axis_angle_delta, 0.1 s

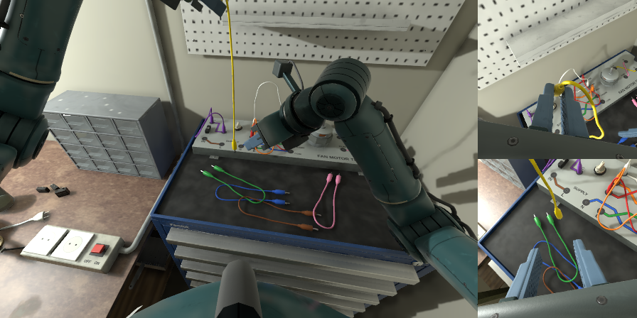R 469 -43 1149, 49 42 -77, 65 -76 0, 40. L 570 42 1377, 71 -48 -51, -69 -64 -34, 10. Base. Head 0 43. Camera 112 0 1426, 73 0 -68, 0 -100 0

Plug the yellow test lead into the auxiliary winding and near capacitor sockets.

right position: 0.2 0.2 -0.2; rotation: 0.00 0.00 -1.00 0.3
left position: 0.0 0.0 0.0; gripper: 0.0
base: 0.0 0.0 0.0
